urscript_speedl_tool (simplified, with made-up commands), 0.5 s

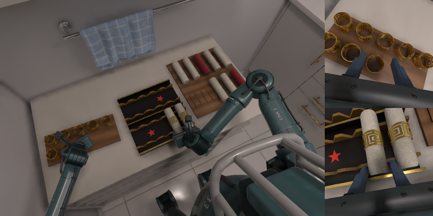R 83 852 297, -24 82 52, 91 1 42, 48. L -362 813 245, -36 77 52, 81 -1 58, 55. Base. Camera 893, 0 90 44, 100 0 0

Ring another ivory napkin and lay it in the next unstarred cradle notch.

right: speedl(in_tool([0.002, 0.000, -0.003, 0.00, 0.00, 0.00]), a=5)
right: rq_move(145)
left: speedl(in_tool([0.000, -0.005, 0.003, 0.01, 0.03, 0.01]), a=5)
left: rq_move(127)
set_base([0.000, 0.000, 0.000])
